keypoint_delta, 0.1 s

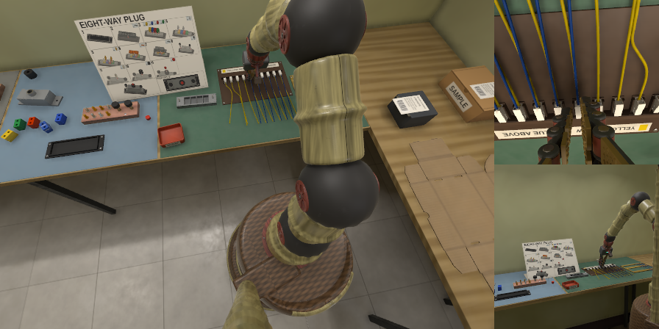R 20 687 746, -7 88 46, -99 0 -16, 10. Base. Camera 736, 0 91 42, 100 0 0

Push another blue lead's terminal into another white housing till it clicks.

R534485502505501501496501499 B500500500
